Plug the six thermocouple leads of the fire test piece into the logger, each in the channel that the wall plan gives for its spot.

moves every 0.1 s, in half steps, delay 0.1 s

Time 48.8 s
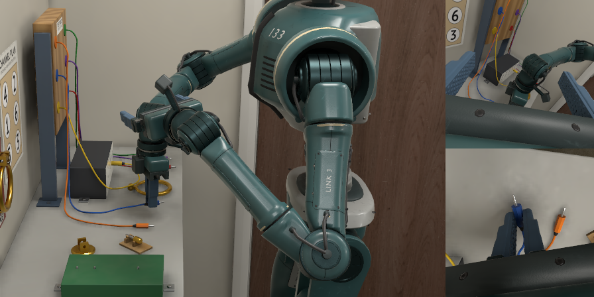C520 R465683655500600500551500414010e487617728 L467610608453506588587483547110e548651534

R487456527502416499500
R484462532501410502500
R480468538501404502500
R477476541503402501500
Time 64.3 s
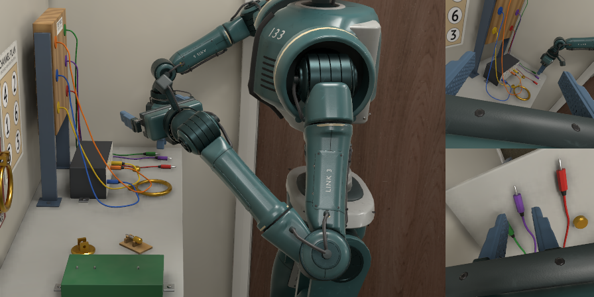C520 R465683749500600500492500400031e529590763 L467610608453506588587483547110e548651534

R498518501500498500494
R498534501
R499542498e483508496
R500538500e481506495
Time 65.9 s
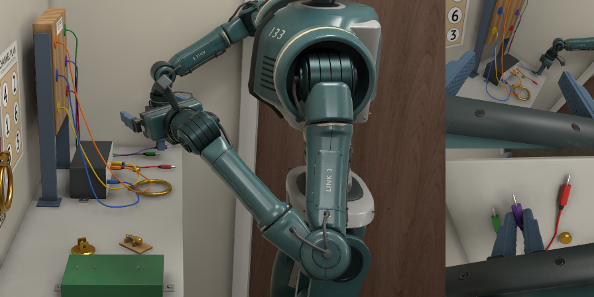C520 R463680747500600500548500412010e528590763 L467610608453506588587483547110e548651534

R484458476502408499500
R483462472502402499500
R480470465502396499500
R474478461501394502500
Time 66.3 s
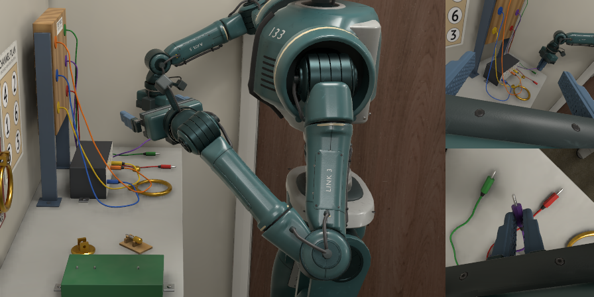C520 R460673741500600500591500459010e526590762 L467610608453506588587483547110e548651534

R472486459501392502500
R472494459502390499500e462502489
R472502459502392499500
R470508460503394501500
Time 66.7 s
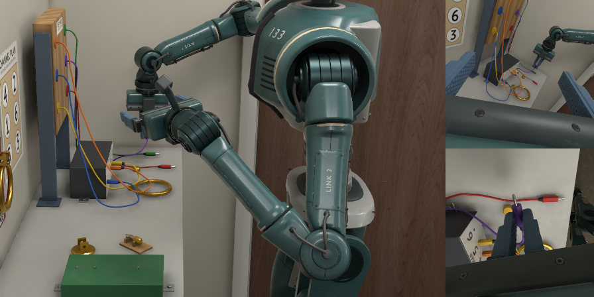C520 R454672733500600500593500538010e519591760 L467610608453506588587483547110e547651534

R473518463503398501500
R473524468501402502500
R475526473501408502500
R477528479503416501500
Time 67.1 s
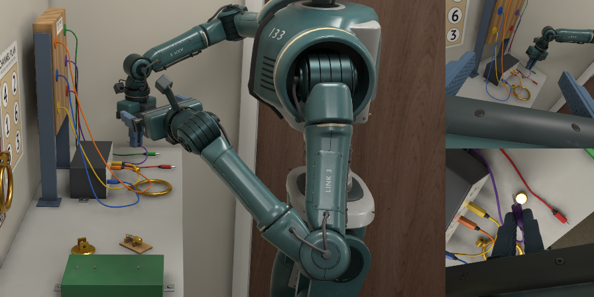C520 R447677725500600500536500593010e511594756 L467610608453506588587483547110e547651534

R482528486503424501500
R483528489500436500500
R487526494500456500500
R490522497501476502500
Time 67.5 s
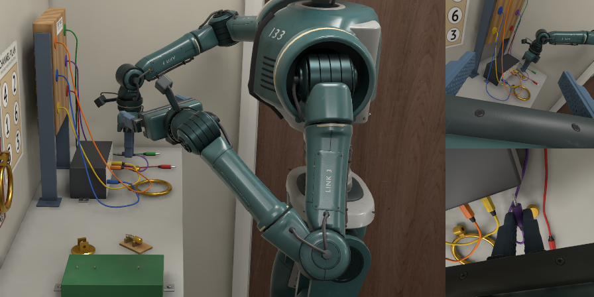C520 R444682723500600500498500600010e506597753 L467610608453506588587483547110e547651534

R495512498
R497502499500498500500
hold
hold
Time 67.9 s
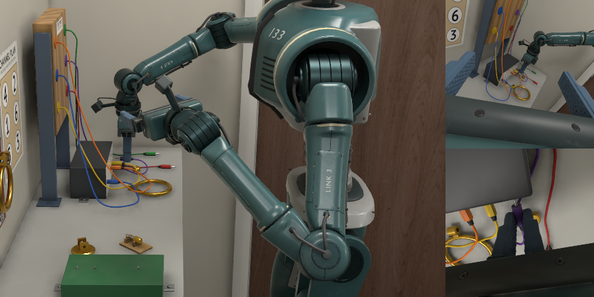C520 R443684723500600500493500600010e505598753 L467610608453506588587483547110e547651534

R496504500500502500500
R489506500502504499500
R482504498
R476498499501500502500
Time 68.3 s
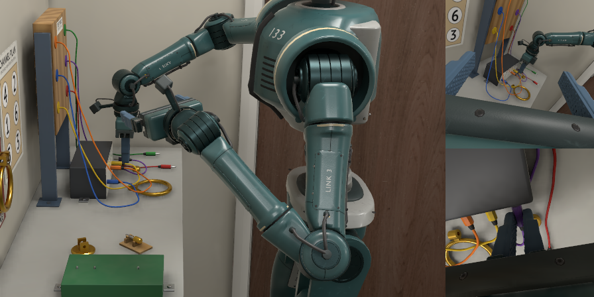C520 R441685723501600501495499600010e503598751 L467610608453506588587483547110e547651534

R474496499500500506500
R468496500
R472494500500500506500
R470494499499500509500
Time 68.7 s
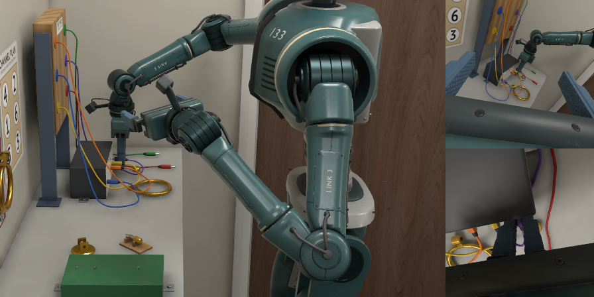C520 R439685723501600501495499600011e501599750 L467610608453506588587483547110e547651534

hold
hold
R474494499
hold
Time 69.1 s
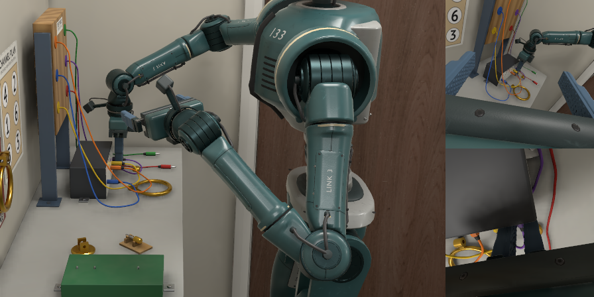C520 R438684723500600501495499600010e501599750 L467610608453506588587483547110e547651534

R483496500
R491498499500500504500
R498500501500500500510
R500500500
hold
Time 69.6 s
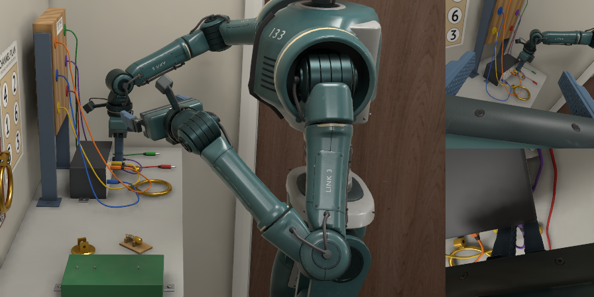C520 R438684723500600501494499600019e501599750 L467610608453506588587483547110e547651534

hold
R501498502
R501484502499500503500
R502468499500504506500e514478514
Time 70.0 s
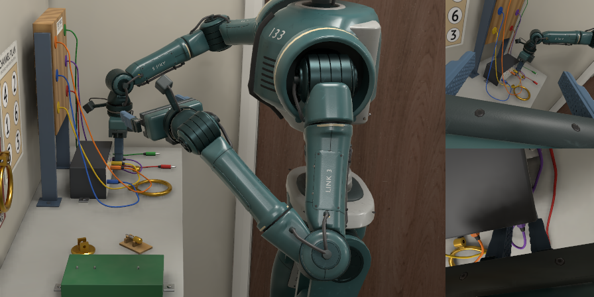C520 R438683723499600500494500600020e502598750 L467610608453506588587483547110e547651534

R505460502500518504500
R510460503498534501511
R517462506497552499500
R523466508497566497500
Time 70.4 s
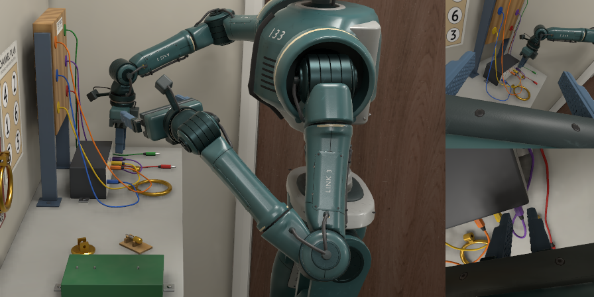C520 R439676723497600501513500599026e506594754 L467610608453506588587483547110e547651534

R527470509495578498500
R534476510497586497500
R539482513497592497500
R544490515497598497500
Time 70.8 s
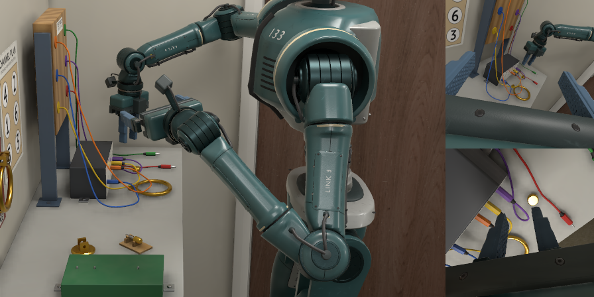C520 R447669726499600500573501568031e513592757 L467610608453506588587483547110e547651534

R547500516497602499500
R546506514497604499500
R544512515495606498500
R544518515497606497500
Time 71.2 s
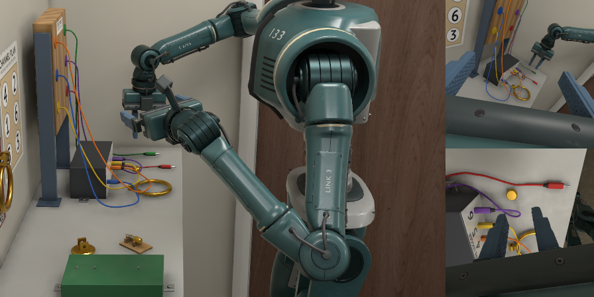C520 R457670729499600500600501497031e521591761 L467610608453506588587483547110e547651534

R539522513497606499500
R534526510497604499500
R530528510497598499500
R525530510497594499500
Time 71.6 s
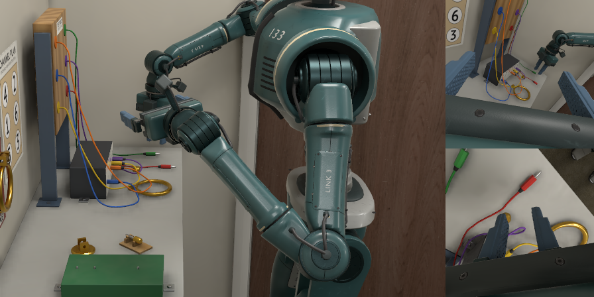C520 R464675731500600500576500435031e527590762 L467610608453506588587483547110e547651534

R517528506499588498500e505498502
R512526504499580498500e498496501
R507524502498570501500
R504522500498558501500
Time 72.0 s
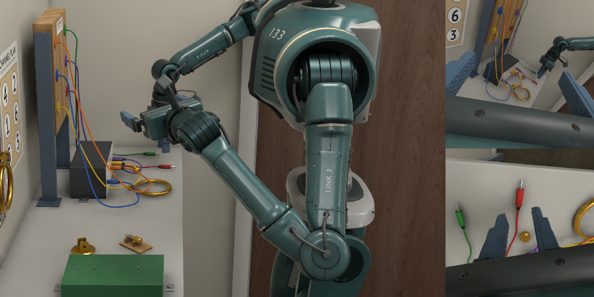C520 R468681733500600500516500401031e527590763 L467610608453506588587483547110e548651534

R503512501500534500500
R498504501500512500500
hold
R500500500
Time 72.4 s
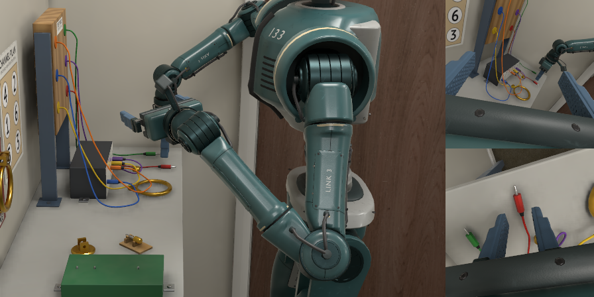C520 R468683733500600500501500400031e527591762 L467610608453506588587483547110e548651534

R500502500500500500494
R500516500
R500532500500498500500
R500540500
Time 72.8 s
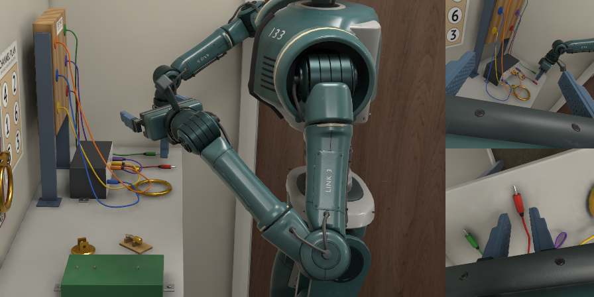C520 R468686733500600500501500400025e526592762 L467610608453506588587483547110e548651534

R500538500500498500500
R500528500
R500516500500500500474
R500506500
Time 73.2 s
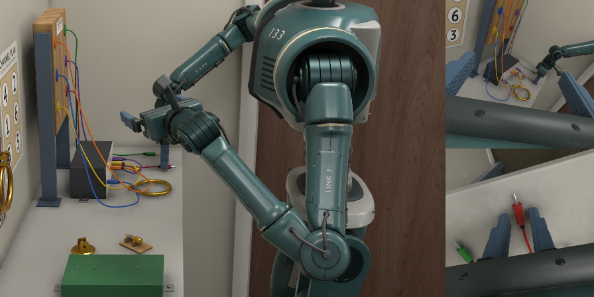C520 R468692733500600499502499400025e523594761 L467610608453506588587483547110e548651534

hold
hold
hold
hold
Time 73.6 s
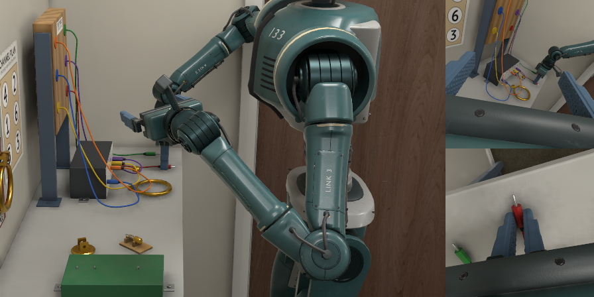C520 R468693733500600500502500400010e523594761 L467610608453506588587483547110e548651534

R500496500500498500500
R499484498500488500500
R499468498502474499500
R498458494503454501500
R494454490501438502500
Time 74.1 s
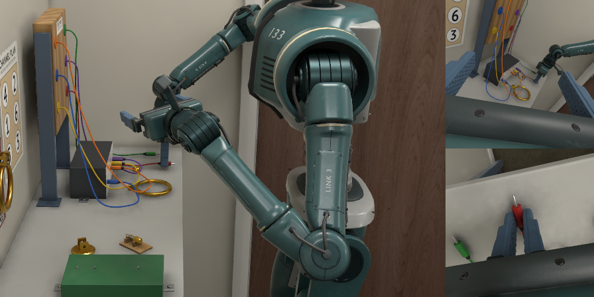C520 R468688732500600500516500401010e525592762 L467610608453506588587483547110e548651534

R491454482500426500500
R489454476502418499500
R484458470502412499500
R479462461502406499500
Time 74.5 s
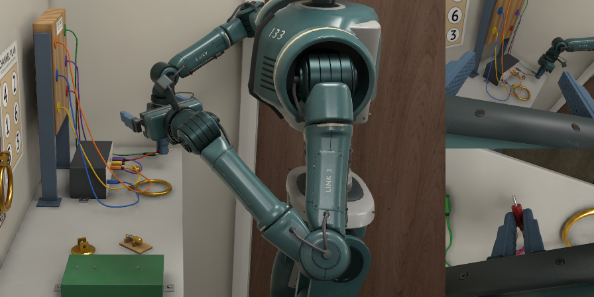C520 R466678728500600500567500426010e525591762 L467610608453506588587483547110e548651534

R475470456503400501500e469496493
R472478451501396502500e461500487
R469484448500396500500
R468494446502396499500
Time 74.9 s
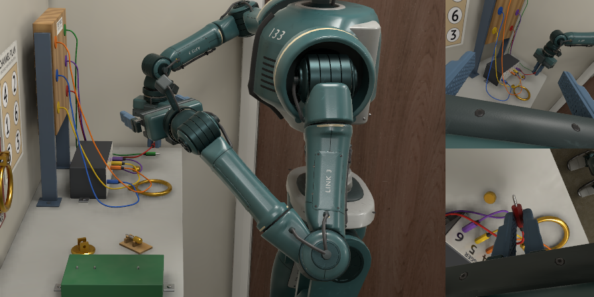C520 R460672718500600500600500492010e516592759 L467610608453506588587483547110e547651534

R467502446501396502500
R468510450501398502500
R468516455503400501500
R469522458503404501500e452506471
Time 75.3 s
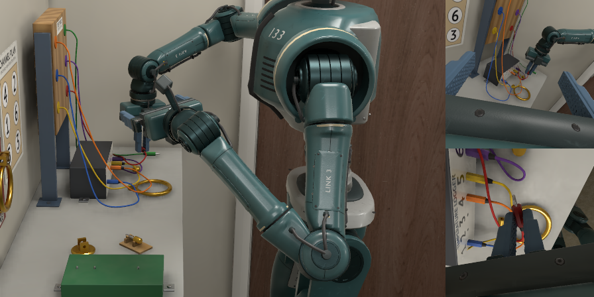C520 R453673707500600500577500564010e506595754 L467610608453506588587483547110e547651534

R474526465501412502500
R475528473501418502500
R479528480500428500500
R484528487500438500500
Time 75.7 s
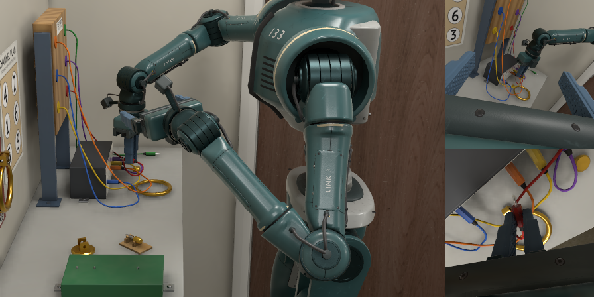C520 R447679700500600500516500599010e498597748 L467610608453507588587483547110e548651534

R486526492501458502500
R490522495501478502500
R495512498
R498504501500498500500
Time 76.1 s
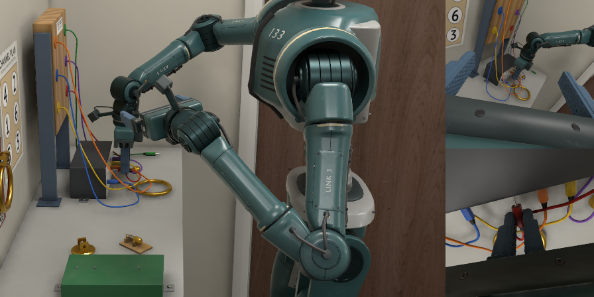C520 R445684699500600500495500600010e495599746 L467610608453506588587483547110e548651534

hold
hold
R496502500502498499500
R490504502
R483504500501500502500
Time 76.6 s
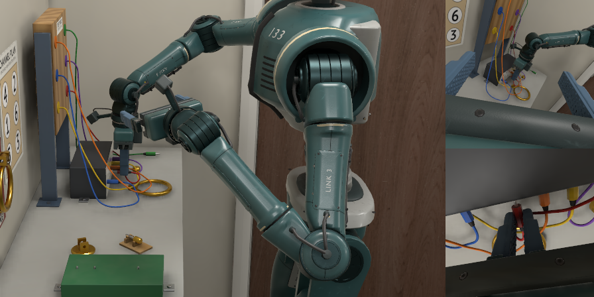C520 R443684699500600501494499600010e495599745 L467610608453506588587483547110e548651534

R478500498
R476498499500500504500
R472494500500500506500
R474494499500500506500
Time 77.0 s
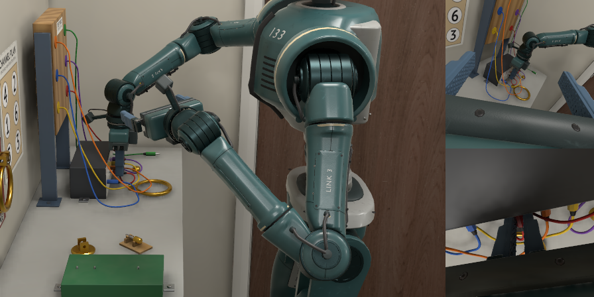C520 R441685699500600501494499600010e493600743 L467610608453506588587483547110e548651534

R471494498
hold
R474494499499500509500
hold
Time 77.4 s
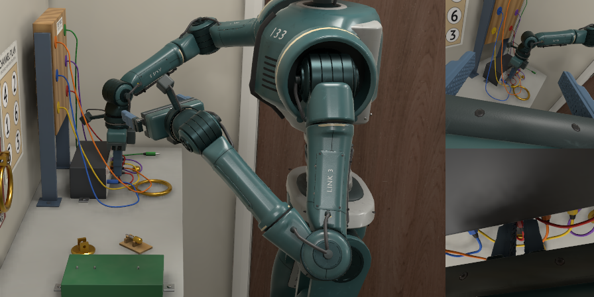C520 R439685699500600501494499600011e492600742 L467610608453506588587483547110e548651534

hold
R491496499499500503500
R500498500500500500510
R502500499500500500500
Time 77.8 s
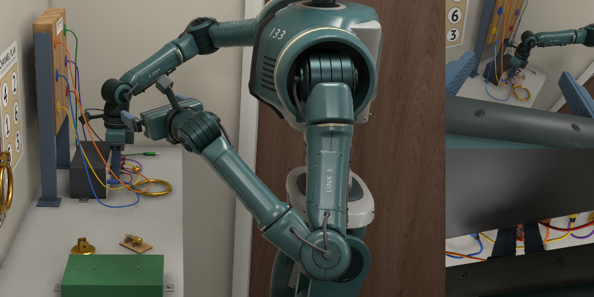C520 R439684699500600501494499600015e492600743 L467610608453506588587483547110e548651534

hold
hold
R500498500
R499484503499500503500
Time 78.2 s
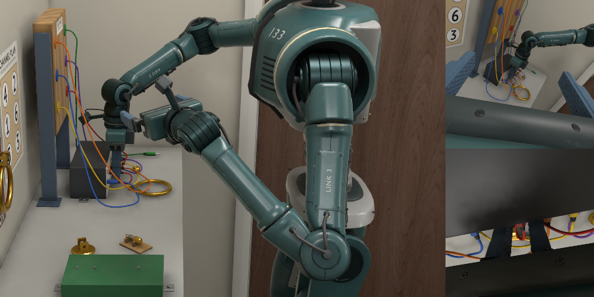C520 R439685699500600501494499600020e492600743 L467610608453506588587483547110e548651534

R500468506498504507500
R502460512500516504500
R505460519498532501511
R510462531497550499500
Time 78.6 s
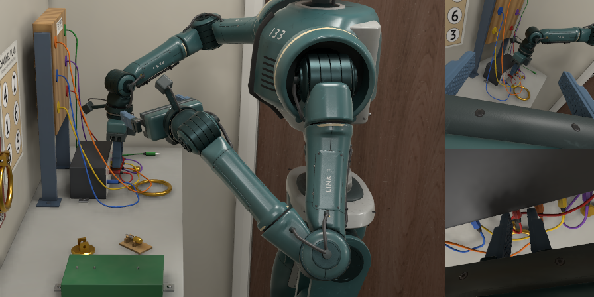C520 R440676702497600500512500599027e496597747 L467610608453506588587483547110e548651534

R512464543497564497500
R514470554497576497500
R518476564497584497500
R522484575497590497500e546480531
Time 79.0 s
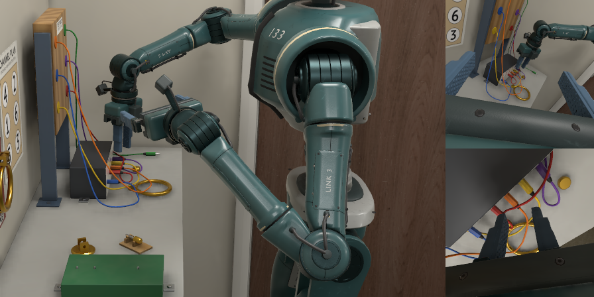C520 R444670715498600500565501576031e504594753 L467610608453506588587483547110e548651534

R523490583497596497500
R523498588497598499500
R526506589497600499500
R525512587497602499500
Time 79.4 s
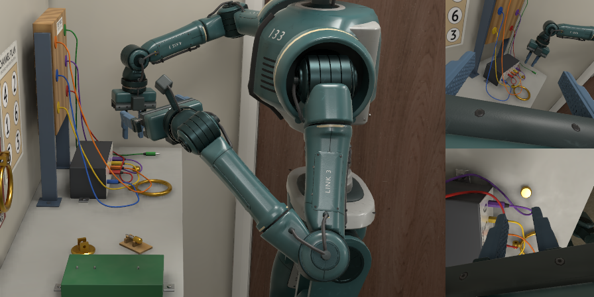C520 R449670733499600500599501511031e515591759 L467610608453506588587483547110e547651534

R522516586499604498500
R521522578499602496500
R518526570497598499500
R516528558498594501500
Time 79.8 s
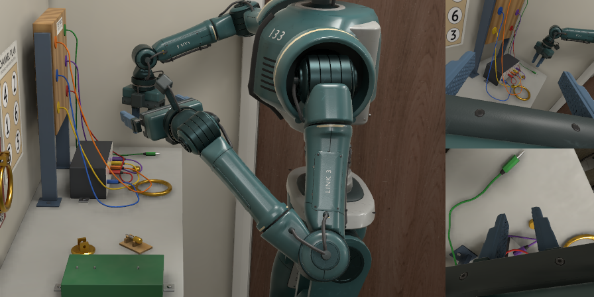C520 R453674748500600500585500447031e522591761 L467610608453506588587483547110e547651534

R513528546500590500500
R509528535500584500500
R506528526498578501500e493502498
R504526516497570499500
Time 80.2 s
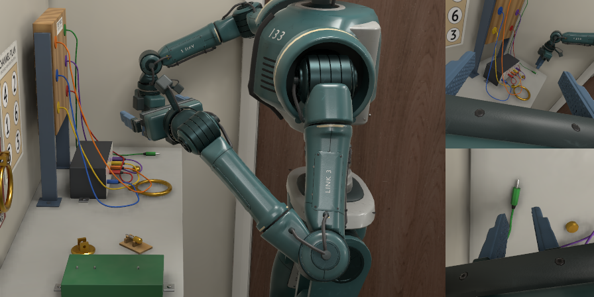C520 R456680756500600500537500407031e523591761 L467610608453507588587483547110e547651534

R500520506500556500500
R501512502500532500500
R500502500500512500500
R500500500
